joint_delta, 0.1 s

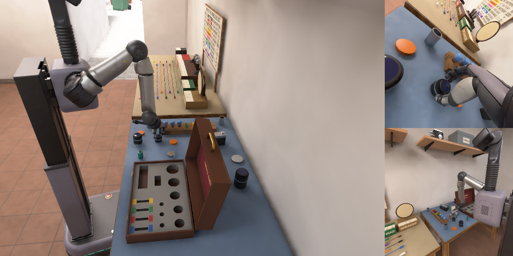R joints 125 -9 -8 127 -51 47 11, 393 -102 38, -1 0 -100, 70 71 0, 43, tips 13 12 105, 20 68 105, 5 68 105, -9 34 56. Torso joints 833. Base. Camera 153 -1141 803, 32 77 -56, 93 -36 4

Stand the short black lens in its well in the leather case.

R487500499493508505492492t500503500i500495500m500495500r500500500 B500500500
